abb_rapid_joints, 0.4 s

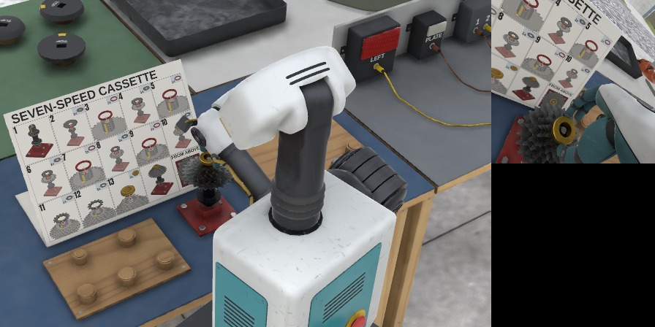R joints 19 15 106 -1 -90 24, 507 -348 167, 1 -1 -100, 91 -41 2, 44, tips 15 17 125, 24 76 125, 6 76 125, -10 42 62, -21 39 58. Torso joints 430. Base. Camera -472 590 1296, 52 -56 -65, -71 -70 3
MoveAbsJ [18.8,15.2,105.8,-0.6,-89.8,23.8], vmax, fine, tool0;
g_MoveTo 43.8;
Set_thumb [14.6,17.3,124.7];
Set_index [24.2,76.1,125.5];
Set_middle [6.3,76.2,125.3];
Set_ring [-9.7,41.7,62.2];
Set_little [-21.4,39.0,58.2];
Set_torso [429.7];
Set_base [0.0,0.0,0.0];

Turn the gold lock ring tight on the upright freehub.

MoveAbsJ [20.5,9.3,104.9,-6.2,-90.4,21.9], vmax, fine, tool0;
Set_thumb [14.9,17.7,124.7];
Set_index [24.2,75.9,125.5];
Set_middle [6.3,75.9,125.2];
Set_ring [-9.7,41.7,64.2];
Set_little [-20.8,38.9,58.8];
Set_base [0.0,-0.2,0.0];
